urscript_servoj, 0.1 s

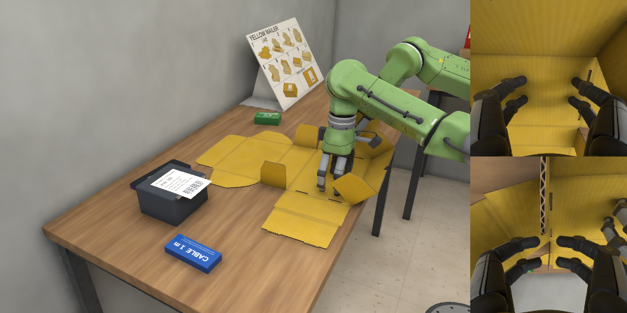R joints -13 -19 39 90 144 97 73, 530 -122 67, 50 0 -87, 0 100 0, 22, tips 19 -19 131, 18 19 131, -18 19 131, -18 -19 131. L joints -20 12 17 76 132 131 62, 505 42 16, 1 -1 -100, 0 100 -1, 69, tips 18 43 145, 18 -42 145, -18 -43 145, -18 43 145. Torso joints 692. Base. Camera 322 805 512, 46 -75 -48, -87 -50 -5
servoj([-0.2290, -0.3360, 0.6849, 1.5716, 2.5144, 1.6939, 1.2766]) # right
rq_move(210) # right
set_thumb([0.019, -0.019, 0.131]) # right
set_index([0.018, 0.019, 0.131]) # right
set_middle([-0.018, 0.019, 0.131]) # right
set_ring([-0.018, -0.019, 0.131]) # right
servoj([-0.3480, 0.2025, 0.3013, 1.3255, 2.3086, 2.2916, 1.0844]) # left
rq_move(115) # left
set_thumb([0.018, 0.043, 0.145]) # left
set_index([0.018, -0.042, 0.145]) # left
set_middle([-0.018, -0.043, 0.145]) # left
set_ring([-0.018, 0.043, 0.145]) # left
set_torso([0.692])
set_base([0.000, 0.000, 0.0000])

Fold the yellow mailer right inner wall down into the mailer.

servoj([-0.2192, -0.2940, 0.7339, 1.5499, 2.4780, 1.7890, 1.2175]) # right
set_middle([-0.018, 0.018, 0.131]) # right
servoj([-0.3443, 0.2069, 0.2752, 1.3079, 2.3345, 2.2524, 1.0963]) # left
rq_move(145) # left
set_index([0.018, -0.032, 0.146]) # left
set_middle([-0.018, -0.043, 0.146]) # left
set_ring([-0.018, 0.036, 0.147]) # left
set_torso([0.691])
set_base([0.000, 0.000, 0.0001])
